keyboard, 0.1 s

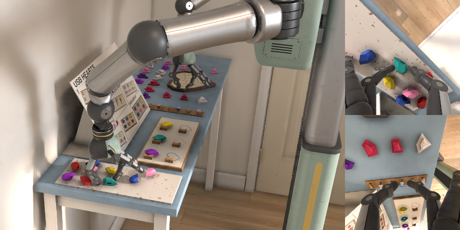R 82 777 1856, 3 99 -15, 97 -7 -22, 18, tips 0 -19 144, 23 102 129, 0 18 146, -23 102 129. L -153 843 1265, 6 100 3, -90 7 -43, 33, tips 0 26 145, 23 -102 129, 0 -25 146, -23 -103 129. Base. Camera 1669, 2 44 90, 100 -5 0

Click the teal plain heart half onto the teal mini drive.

L> r1 w1 x3 thumb 0 -2 0 middle 0 2 0
